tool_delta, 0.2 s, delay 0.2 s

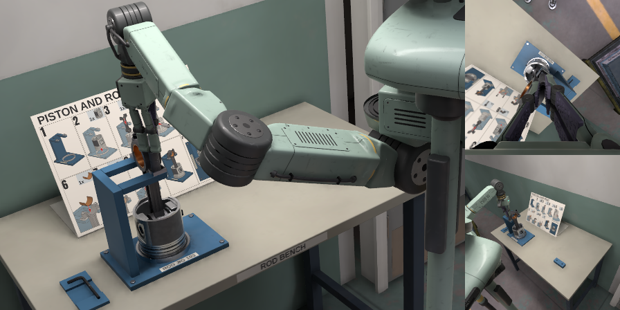R -236 660 1332, 0 100 0, -36 0 -93, 9. Base. Camera 1711, -5 47 88, 99 11 0

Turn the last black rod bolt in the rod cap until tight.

R500500497500500516515 B500500500
